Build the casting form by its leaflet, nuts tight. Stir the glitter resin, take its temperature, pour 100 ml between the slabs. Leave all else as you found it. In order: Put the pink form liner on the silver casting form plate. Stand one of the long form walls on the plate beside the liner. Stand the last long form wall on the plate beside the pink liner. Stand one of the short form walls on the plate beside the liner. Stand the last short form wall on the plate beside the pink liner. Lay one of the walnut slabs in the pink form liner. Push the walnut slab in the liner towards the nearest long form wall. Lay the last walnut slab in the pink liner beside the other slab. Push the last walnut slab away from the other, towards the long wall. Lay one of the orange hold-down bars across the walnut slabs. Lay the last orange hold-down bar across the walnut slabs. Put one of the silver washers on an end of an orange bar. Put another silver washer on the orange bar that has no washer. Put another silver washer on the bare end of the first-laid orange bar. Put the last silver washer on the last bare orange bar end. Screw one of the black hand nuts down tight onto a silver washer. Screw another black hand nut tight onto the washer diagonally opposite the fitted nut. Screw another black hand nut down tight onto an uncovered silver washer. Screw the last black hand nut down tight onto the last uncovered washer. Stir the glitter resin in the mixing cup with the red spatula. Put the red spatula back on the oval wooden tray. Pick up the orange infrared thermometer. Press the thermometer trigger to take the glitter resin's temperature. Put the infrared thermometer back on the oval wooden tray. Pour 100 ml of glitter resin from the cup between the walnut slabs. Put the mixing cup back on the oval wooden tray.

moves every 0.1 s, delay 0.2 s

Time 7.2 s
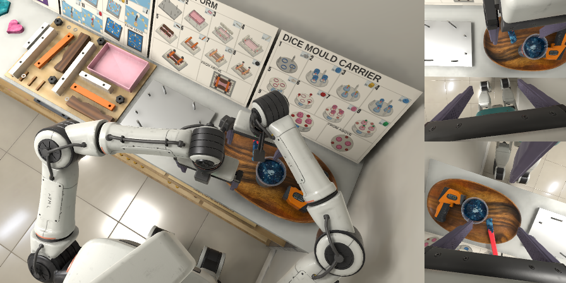C571 R526703313500600500406500535128e558649246 L494695290500600500594500465128e421641296

hold
R500498500 L500498500
R500493500e500493500 L500493500e500493500
R500485500e500484500 L500485500e500485500
R500479500e500479500 L500479500e500480500
R500475500e499478500 L500475500e500478499
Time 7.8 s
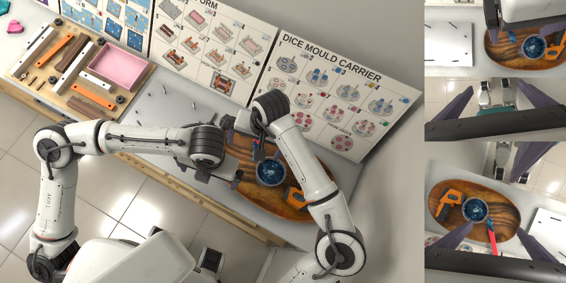C571 R527701313500600500406500535128e558648246 L495693290500600500594500465128e421640296

R500475500e499478500 L500476500e500478499
R499478500e500479500 L500478500e500479500
R500479500e500479500 L500479500e500479500
R500480500e500479500 L500480500e500479500
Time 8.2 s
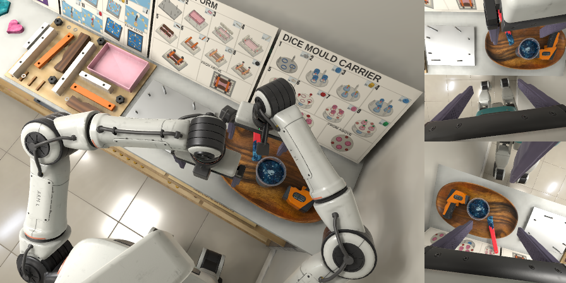C571 R527690313500600500406500535128e557639246 L494682290500600500594500465128e421631296

R500479500e500479500 L500479500e500479500
R500479500e500479500 L500479500e500479500
R500479500e500480500 L500479500e500479500
R500480500e500480500 L500480500e500480500
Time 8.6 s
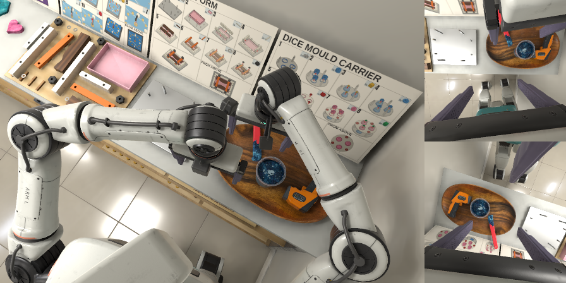C571 R526681313500600500406500535128e557629246 L494673290500600500594500465128e421622296

R500482500e501481500 L500482500e500481501
R500487500e502482500 L500487500e499482502
R500494500e502489500 L500494500e499489502
hold
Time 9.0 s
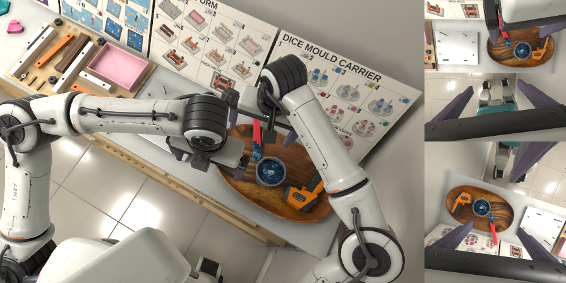C571 R526672313500600500406499535128e557620246 L494665290500600500594500465128e421613296

hold
hold
hold
L500499500
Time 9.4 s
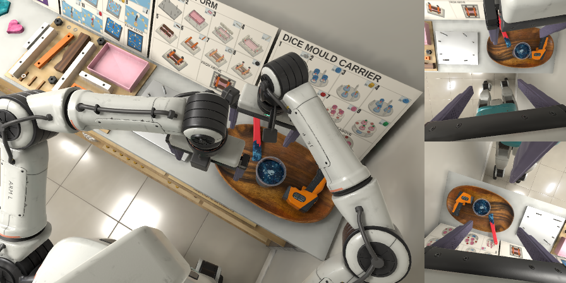C571 R526672313500600500406500535128e558618246 L494664290500600500594500465128e421610297

B500500503
B500500510
B500500518
B500500526
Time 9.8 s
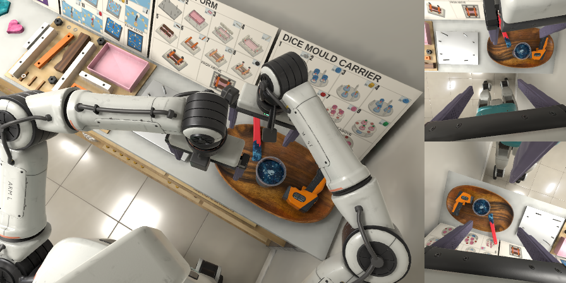C571 R526672314500600500406499534128e558618246 L494664291500600500594500465128e421610296

R499500501 B500500534
B500500542
L499500500 B500500549
B500500555
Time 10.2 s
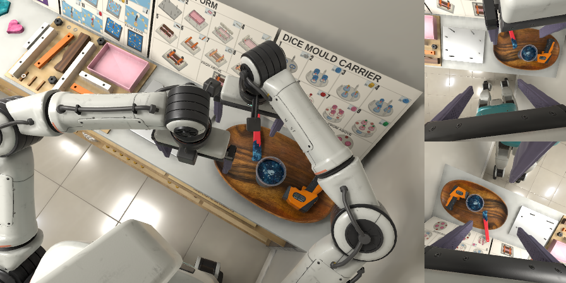C571 R516672320500600500403499526128e554618254 L486664294500600500596500474128e414610294

B500500561
B500500566
R499500500 L499500500 B500500570
B500500574
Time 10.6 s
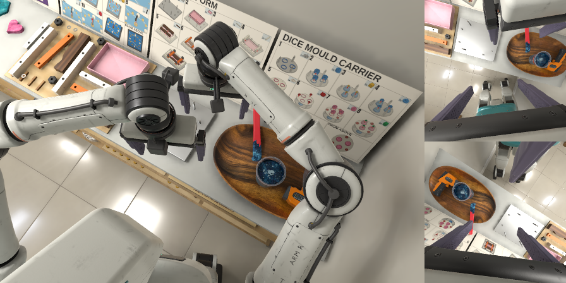C571 R495672329500600500400500509128e545618271 L471664298500600500600500491128e400610286

B500500578
B500500580
B500500581
B500500582
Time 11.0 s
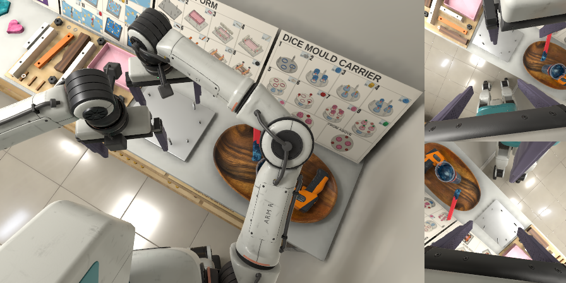C571 R466672336500600500401500486128e528618290 L449664300500600500599500514128e383610272

B500500582
B500500580
B500500578
R500499500 B500500576
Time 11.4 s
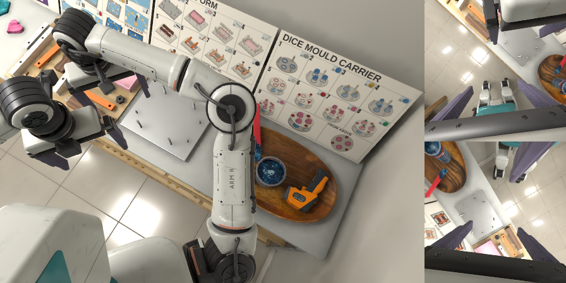C571 R433672335500600500408500461128e505618306 L426664296500600500592500538128e369610253

B500500572
B500500568
B500500563
B500500557
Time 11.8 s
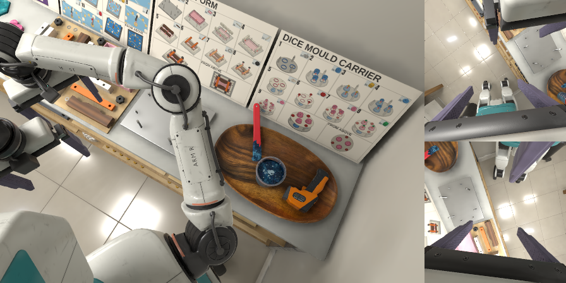C571 R405672327500600500419500442128e481618315 L406664287500600500581500558128e361610232

B500500551
R501500501 B500500544
B500500537
L501500501 B500500529
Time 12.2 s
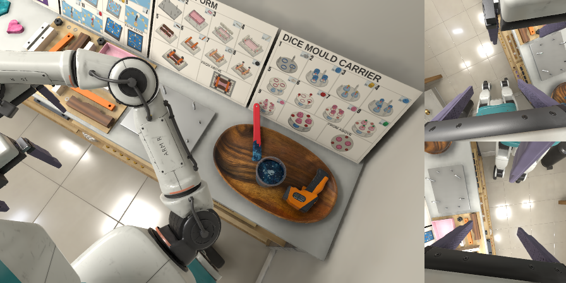C571 R385672317500600500430500429128e461618318 L394664278500600500570500571128e358610215

B500500521
R501500500 B500500513
hold
R501500501 B506500501
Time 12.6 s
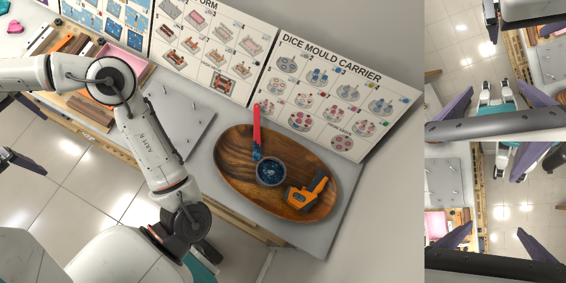C571 R377672311500600500436500423128e451618319 L388664273500600500564500577128e358610206

B516500500
B527500500
B537500500
B547500501
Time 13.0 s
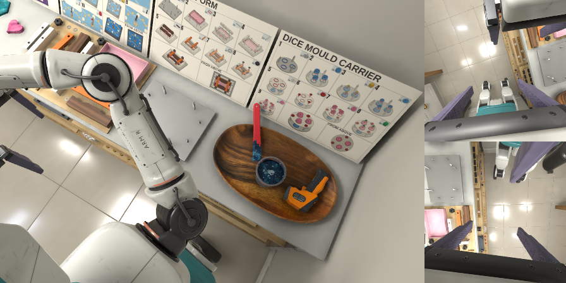C571 R374671314499600500436500423128e448618321 L385664276500600500564500577128e356610207

B554500501
B560500500
L499500501 B564500500
B566500500
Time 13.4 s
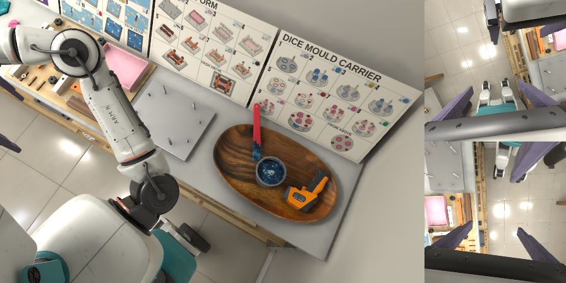C571 R357672327499600500436500423128e433618333 L368664289500600500564500577128e341610220

B565500500
B563500501
B559500501
B554500500
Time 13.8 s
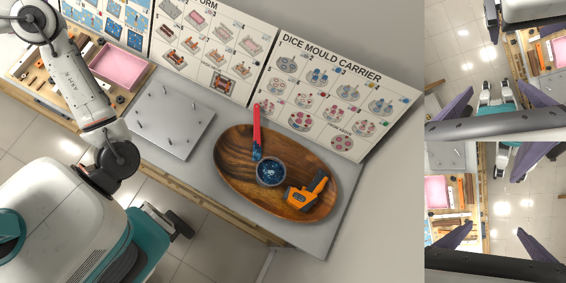C571 R334672346500600500436500423128e411618351 L346664308500600500564500577128e319610238

B546500500
B537500500
B527500500
B517500500
